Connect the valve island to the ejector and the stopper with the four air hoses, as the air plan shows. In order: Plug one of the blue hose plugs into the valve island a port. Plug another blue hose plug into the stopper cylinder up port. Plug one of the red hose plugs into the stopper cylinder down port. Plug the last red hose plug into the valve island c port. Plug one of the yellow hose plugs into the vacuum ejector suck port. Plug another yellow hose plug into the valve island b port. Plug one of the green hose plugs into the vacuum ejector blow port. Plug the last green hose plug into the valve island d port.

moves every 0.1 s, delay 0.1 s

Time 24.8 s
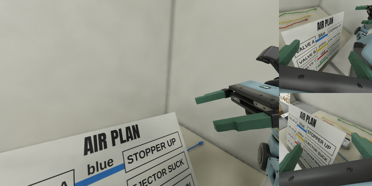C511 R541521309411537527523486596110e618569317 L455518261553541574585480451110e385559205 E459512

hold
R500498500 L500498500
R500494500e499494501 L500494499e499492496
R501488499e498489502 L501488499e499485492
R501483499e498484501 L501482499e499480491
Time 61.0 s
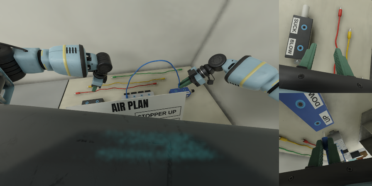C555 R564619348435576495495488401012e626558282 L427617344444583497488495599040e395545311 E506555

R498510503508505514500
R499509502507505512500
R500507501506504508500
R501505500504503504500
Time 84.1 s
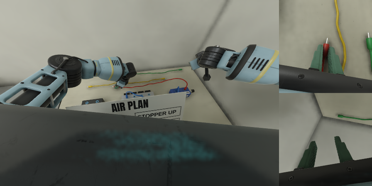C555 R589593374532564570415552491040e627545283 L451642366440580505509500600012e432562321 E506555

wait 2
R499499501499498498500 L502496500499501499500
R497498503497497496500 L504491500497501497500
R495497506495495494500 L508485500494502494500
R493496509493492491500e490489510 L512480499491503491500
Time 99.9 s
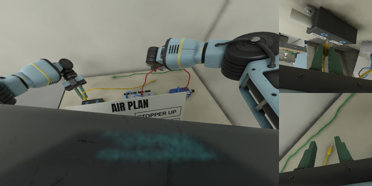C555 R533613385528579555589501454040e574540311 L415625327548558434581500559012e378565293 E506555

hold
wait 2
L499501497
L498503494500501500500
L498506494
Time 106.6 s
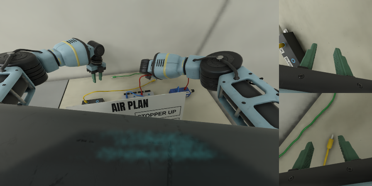C555 R528630383533580550584500445055e564553311 L423625365473592473548538579038e404554315 E506555

hold
L500500500
hold
hold
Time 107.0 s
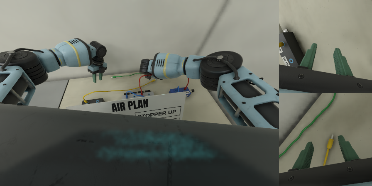C555 R528630383533580550584500445055e564553311 L423625365469592475545538581038e404554315 E506555

R501505500500501500496
R502512500500503500488
R503519499500504500500
R504522499500504500500
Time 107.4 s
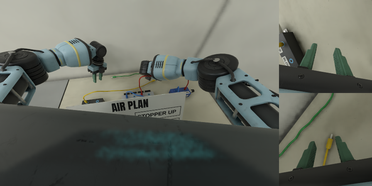C555 R528634383534580549582500443043e563555311 L423625365469592475545538581038e404554315 E506555

R503522499500503500500
R502517500500502500500
R501511501
R500507501500500500497
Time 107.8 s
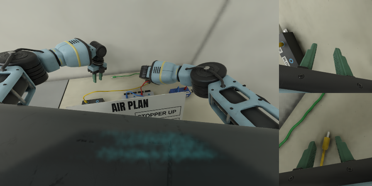C555 R530642382536580547580500439043e560561310 L423625365469592475545538581038e404554315 E506555

R500503500e498499501
hold
hold
R500500500500500500460
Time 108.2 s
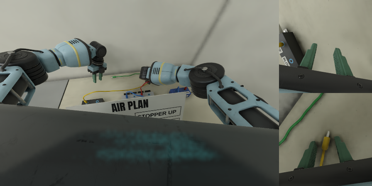C555 R530643382536580547580500440040e558562309 L423625365469592475545538581038e404554315 E506555

hold
hold
hold
hold
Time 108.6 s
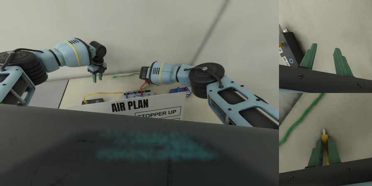C555 R530643382536580548580500440012e558562309 L423625365469592475545538581038e404554315 E506555

hold
hold
hold
R499496500499500502500 L500499506502501500500
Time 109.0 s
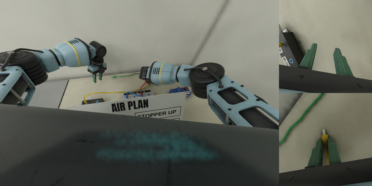C555 R530643382536580548580500440012e558562309 L423625365469592475545538581038e404554315 E506555

R496490499497500504500 L499497513505502501500
R492481498495500508500 L501494523509503502500e507492504
R487474495493499512500 L504492531512504503500e511491505
R485469493491499514500 L508490535515505504500e513492506
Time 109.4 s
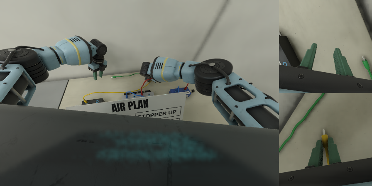C555 R527637381529586543580504440012e562558310 L424623373466593485547531583038e405552316 E506555

R482469491490500515500 L514489535517505505500
R480471488489501516500 L520487531518504507500
R479474486488501516500 L526487527518503507500
R480478485488501515500 L528488521517502506500
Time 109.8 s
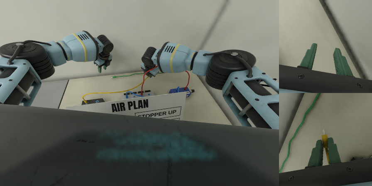C555 R519624377507595529578513438012e569551311 L430618387457590511551514585038e412549319 E506555

R479480483488501515500 L527489515514502505500
R478483481488502514500 L521492510510502503500
R478487480487502514500e504500499 L514495506507501502500
R479491478487502514500e503503499 L506498503
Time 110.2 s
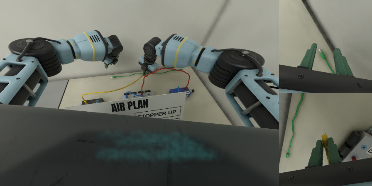C555 R509615369486598511573517434012e572550311 L440613394452583528553501585038e419548321 E506555

R480493478487502513500e503508498
R481496478486501513500e502512498
R482500477485501513500 L500502499
R483502478485501512500
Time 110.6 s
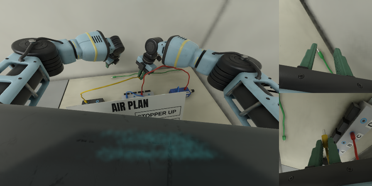C555 R501613359467594491568517428012e573553310 L442613394452582530553500585038e421548321 E506555

R484504478485501512500
R485508478485500512500
R488511478485500512500
R489514479485500512500
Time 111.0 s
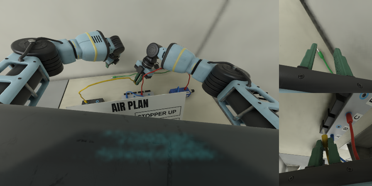C555 R494615349451582471564512424012e573562309 L442613394452582530553500585038e420548321 E506555

R491516480485499511500
R493516482486499510500
R495515485488499509500
R496512489492499506500
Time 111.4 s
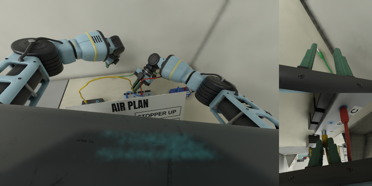C555 R490621341439565454564505423012e571573306 L442613394452582530553500585038e420548321 E506555

R498507493495499504500
R499503497
R500502499499500500500
hold
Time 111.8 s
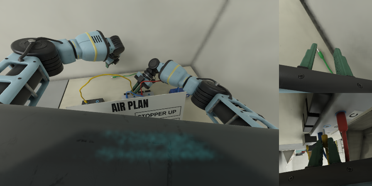C555 R489624338436558449564504423012e568577304 L442613394452582530553500585038e420548321 E506555

hold
R501499500500501500500
R503498499500502500500e509497501
R506500498e512498500
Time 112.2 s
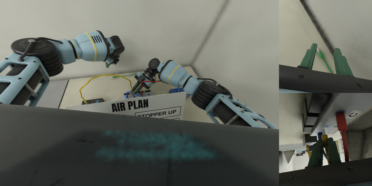C555 R490624338436558450563503423012e569577304 L442613394452582530553500585038e421548321 E506555

R508501498500501500500
R506505498
R503505500
R501506500
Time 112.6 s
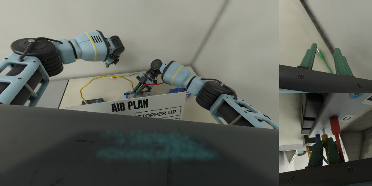C555 R492625337435558451562503422012e573577304 L442613394452582530553500585038e420548321 E506555

R500505500
hold
hold
R500506500
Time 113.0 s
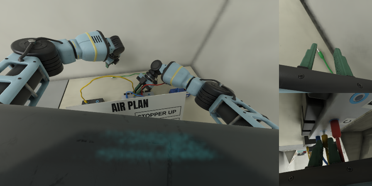C555 R492626338435558450562503422012e572578304 L442613394452582530553500585038e420548321 E506555

R500508500
R500510500
R500510500
R500512500
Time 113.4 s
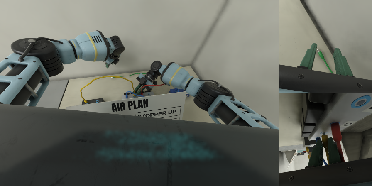C555 R492627338435557450563503422012e571578304 L442613394452582530553500585038e420548321 E506555

R500513500
R500514500
R500515500
hold
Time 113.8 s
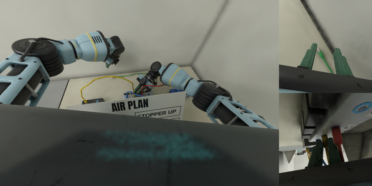C554 R492628338435556449563503422012e570579304 L442614394452582530553500585038e421548321 E506555

R501511500
R501508500
R501505500
R500501500
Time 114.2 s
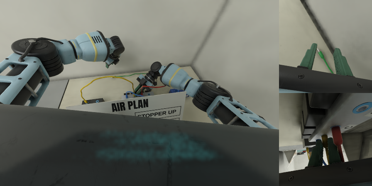C554 R492628338435557450563503422012e570579304 L442613394452582530553500585038e421548321 E506555

R500499500
R501498500
hold
hold
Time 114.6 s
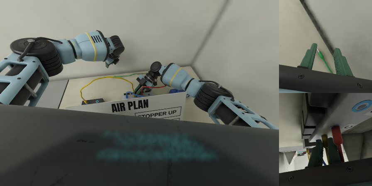C555 R492628337435558450563503422012e572579303 L442613394452582530553500585038e420548321 E506555

hold
R500500500
hold
hold
hold
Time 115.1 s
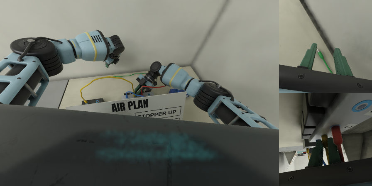C555 R492628337435558451563503422012e571579303 L442613394452582530553500585038e420547321 E506555

R501500500500500500517
hold
hold
hold
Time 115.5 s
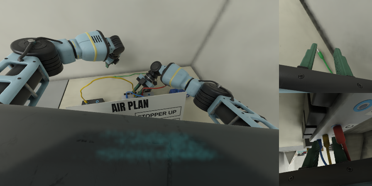C555 R492628338435558451563503422029e571579303 L442613394452582530553500585038e421548321 E506555

hold
R504497500
R507492503 L500500499500500500505
R512484508501501499503 L502503498
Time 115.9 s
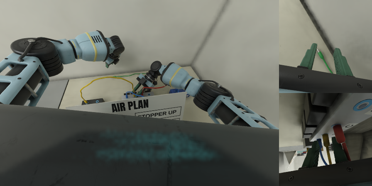C555 R493628338435558450563503422028e571579303 L442613394452582530553500585039e421548321 E506555

R517475514503501498504 L504507497500500501510
R519470519506501496500 L508515495501499501500
R516467521509501494504 L511523493501499501509
R511467522511501492500 L512527492501499502500
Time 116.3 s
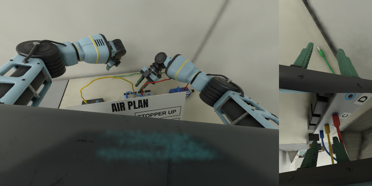C555 R499617345437564456562507422036e575573305 L444618393451582530552500585060e421550321 E506555

R507469522513501491503e506468509 L511527492
R508476522514500490500 L509520494501499501500
R510482522514499489500 L506513496
R510488521512499490500 L503506498
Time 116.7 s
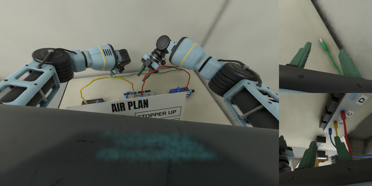C555 R503605354447580471563513423039e578560308 L448628390449580531551500586062e426556321 E506555

R510495518510499491500
R507499513507499493500 L500501500
R505500509505499495500
R503501504
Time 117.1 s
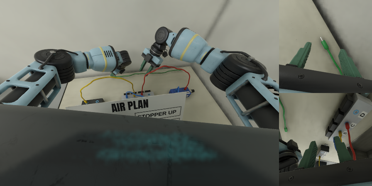C555 R506602361458589481566516426039e576553310 L449629389449580531551500586062e427557321 E506555

hold
hold
L498505502500499500497
L495511504500499500490
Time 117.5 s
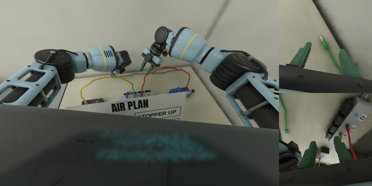C555 R507602362459589482566516427039e576553310 L449629389449580531551500586060e427557321 E506555

L491519507499500499500
L489523509
L492523506500500499500
L496518504500500499500
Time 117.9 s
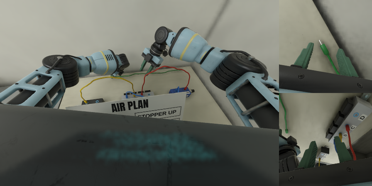C555 R507603362459589482566516427039e576553310 L445637392449581530551500586052e429562320 E506555

R500500500 L498512502
L499508500500500500497
L500504500500500500497
hold
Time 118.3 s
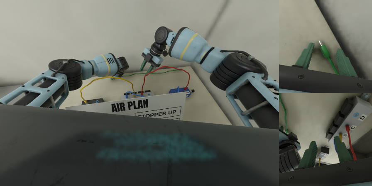C555 R507603362459589482566516427039e576553310 L444642393449581529551500586049e431566320 E506555

hold
L500500500500500500460
L500500500500500500460
L500500501500500500465
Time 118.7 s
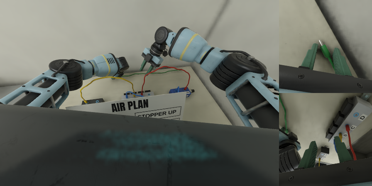C555 R507603362459589482566516427039e576553310 L444642393449581529551501586028e431566320 E506555

hold
hold
hold
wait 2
R502502504502500498500 L499497499498501499500
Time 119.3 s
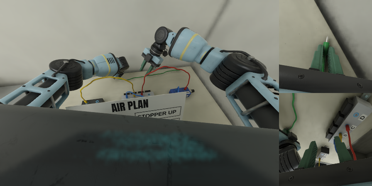C555 R507603362459589482566516427039e576553310 L444642393449581529551501586012e431566320 E506555

R504504508504500496500 L498491498496501498500
R506505513506499493500 L496481496492501497500
R510508518509499490500 L494474492488502496500e488480503
R512511521511498488500 L494471488485503495500
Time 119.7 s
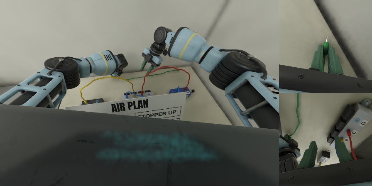C555 R509604365464593487567516428039e574552310 L443638392452584524552505585012e428563320 E506555

R515512523512498487500 L493471484484503494500
R516510523513497487500 L493474480483503492500
R518508522513497487500e496492501 L493476478483503492500
R519508521513497487500 L494479475484502491500
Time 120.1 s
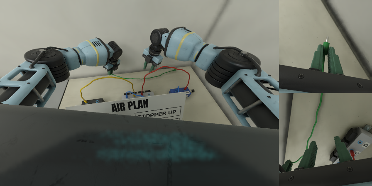C555 R515609375482598503573515433039e570550311 L440626385462592505557519580012e421555320 E506555

R520507519514496487500 L494482473484502490500
R519505517513495487500 L493485472484502490500
R520504516513494487500 L493488471485502489500
R521503514513493487500 L494490469485502488500
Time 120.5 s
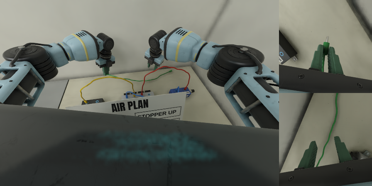C555 R523612384501597523580513441039e570548311 L438618373476596484563528573012e412551318 E506555

R523502511512493488500 L494493468486502488500e478500491
R523501509512493488500 L494495469486502488500e478501490
R522501507512493488500 L494497469487502487500e479505489
R520502505510492490500 L494500469487501486500e479509488
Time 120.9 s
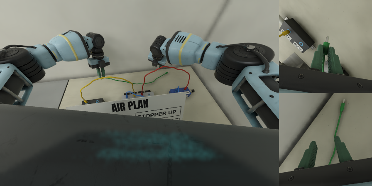C555 R533613389515590542587508452039e575546311 L436614360493593464570530564012e401551314 E506555

R518498504509493491500 L494500471488501486500e479508487
R513501501506495493500 L494504470488501485500
R508501501504497496500 L495505472489502485500
R504498501502499498500 L495505474490502484500
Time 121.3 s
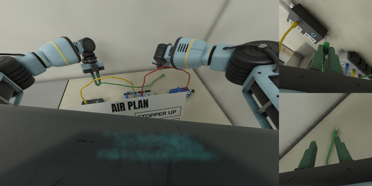C555 R541614390522581555592501462039e581544310 L433615346512584448578525558012e392556308 E506555

L495509474490501484500
L495511476491501484500
L495512478492501484500
L496511481494500485500
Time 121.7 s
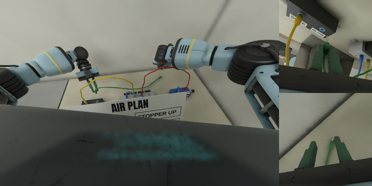C555 R542613391523579557593500463039e582544309 L431619335530571436584513553012e385562302 E506555

L496511485495500486500
L497508489496501490500
L498505494498501494500
L500503497499500497500e500499500
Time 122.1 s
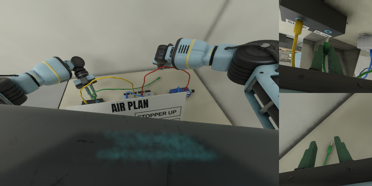C555 R542613391523579556593500463039e582544309 L430623328542558431585500552012e383567297 E506555

hold
hold
hold
L500502501
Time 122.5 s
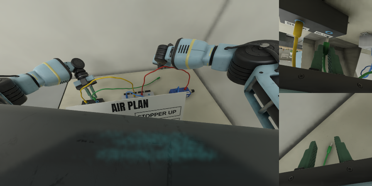C555 R542613391523579556593500463039e582544310 L430624327544556430585498552012e382567297 E506555

L500504502499499501500
L500507502
L500508501
L500507500
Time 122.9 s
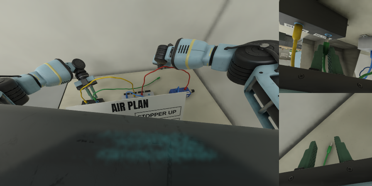C555 R542613391523579556593500463039e582544309 L430626328544556430585500553012e384568298 E506555

L500507500
hold
hold
hold
